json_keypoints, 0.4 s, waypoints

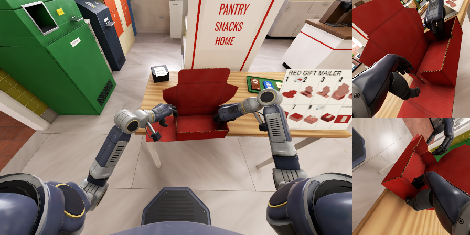R 471 -238 840, 28 -1 -96, -3 100 -2, 7, tips 16 35 124, 23 55 124, 6 59 123, -10 43 54, -22 41 51. L 459 26 872, 27 -26 -93, -64 67 -37, 51, tips 15 -13 124, 21 -80 126, 4 -78 125, -12 -81 121, -28 -83 109. Base. Head 0 52. Camera 105 0 1346, 62 0 -79, 0 -100 0
{"right": {"points": [437.1, -237.1, 955.0, 471.1, -251.3, 840.1, 470.3, -224.7, 839.6], "thumb": [15.8, 35.4, 124.4], "index": [23.3, 55.5, 124.0], "middle": [5.8, 58.6, 123.0], "ring": [-10.0, 43.5, 54.4], "little": [-22.0, 41.4, 51.1]}, "left": {"points": [426.6, 57.1, 983.7, 436.5, 50.0, 859.2, 482.2, 2.6, 885.7], "thumb": [14.9, -13.2, 124.2], "index": [21.0, -79.7, 125.8], "middle": [3.6, -78.5, 125.5], "ring": [-12.4, -81.0, 121.4], "little": [-27.6, -82.9, 109.3]}, "base": [0.0, 0.0, 0.000], "head": [-0.002, 0.908]}

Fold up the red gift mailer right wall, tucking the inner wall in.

{"right": {"points": [438.5, -238.0, 931.6, 470.2, -248.7, 816.0, 469.7, -228.7, 815.7], "thumb": [15.9, 43.6, 121.4], "index": [22.4, 55.5, 124.0], "middle": [5.8, 59.8, 123.8], "ring": [-10.0, 43.5, 56.0], "little": [-21.4, 41.4, 51.1]}, "left": {"points": [429.3, 55.8, 977.3, 437.0, 48.5, 853.4, 479.2, 4.7, 875.6], "thumb": [15.0, -13.1, 124.2], "index": [21.0, -79.4, 125.8], "middle": [4.9, -67.3, 124.0], "ring": [-12.4, -81.2, 121.5], "little": [-27.2, -83.3, 109.3]}, "head": [-0.004, 0.906]}
